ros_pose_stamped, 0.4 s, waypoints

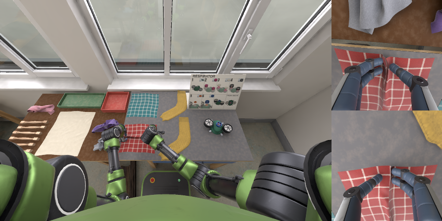R 411 93 777, 0 0 -100, -100 2 0, 19, tips 0 -18 146, 12 19 146, -12 18 147. L 416 308 777, 1 0 -100, 100 -2 1, 13, tips 0 14 145, 12 -17 146, -12 -16 146. Base. Head 0 57. Camera 101 1 1633, 54 0 -84, 0 -100 0
right_pose: {position: {x: 0.4107, y: 0.0931, z: 0.7772}, orientation: {x: -0.701, y: 0.713, z: 0.001, w: 0.003}}
right_gripper: {position: 0.0192}
right_thumb: {thumb_x: 0.0000, thumb_y: -0.0178, thumb_z: 0.1455}
right_index: {index_x: 0.0115, index_y: 0.0192, index_z: 0.1464}
right_middle: {middle_x: -0.0115, middle_y: 0.0178, middle_z: 0.1467}
left_pose: {position: {x: 0.4158, y: 0.3079, z: 0.7769}, orientation: {x: 0.714, y: 0.700, z: 0.003, w: 0.003}}
left_gripper: {position: 0.0133}
left_thumb: {thumb_x: 0.0000, thumb_y: 0.0142, thumb_z: 0.1452}
left_index: {index_x: 0.0115, index_y: -0.0165, index_z: 0.1461}
left_middle: {middle_x: -0.0115, middle_y: -0.0159, middle_z: 0.1463}
base: {forward: 0.0000, left: 0.0000, turn_left: 0.000}
head: {pan: 0.002, tilt: 0.999}

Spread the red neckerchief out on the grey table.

right_pose: {position: {x: 0.4096, y: 0.0924, z: 0.7742}, orientation: {x: -0.701, y: 0.713, z: 0.001, w: 0.000}}
right_gripper: {position: 0.0053}
right_thumb: {thumb_x: 0.0000, thumb_y: -0.0098, thumb_z: 0.1454}
right_index: {index_x: 0.0115, index_y: 0.0126, index_z: 0.1464}
right_middle: {middle_x: -0.0115, middle_y: 0.0102, middle_z: 0.1467}
left_pose: {position: {x: 0.4154, y: 0.3083, z: 0.7732}, orientation: {x: 0.714, y: 0.700, z: 0.001, w: 0.002}}
left_gripper: {position: 0.0013}
left_thumb: {thumb_x: 0.0000, thumb_y: 0.0076, thumb_z: 0.1451}
left_index: {index_x: 0.0115, index_y: -0.0102, index_z: 0.1460}
left_middle: {middle_x: -0.0115, middle_y: -0.0097, middle_z: 0.1462}
base: {forward: 0.0000, left: -0.0001, turn_left: 0.000}
